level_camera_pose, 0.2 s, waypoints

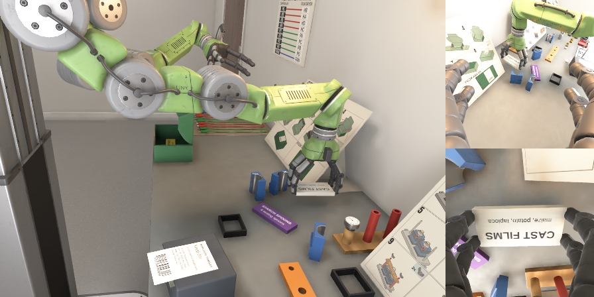R 285 439 752, 1 100 0, 100 -1 9, 104, tips 18 -60 147, 18 60 148, -18 60 148, -18 -60 148. L 51 177 1041, 57 32 -76, -76 -14 -63, 120, tips 18 68 147, 18 -68 147, -18 -68 147, -18 68 147. Base. Camera 1353, 3 41 91, 100 -7 0
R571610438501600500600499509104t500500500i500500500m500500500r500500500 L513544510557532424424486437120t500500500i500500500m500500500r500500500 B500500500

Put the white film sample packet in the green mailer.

R571598438500600500600500509090t500516501i500476501m500477501r500524501 L513544510557532424424486437121
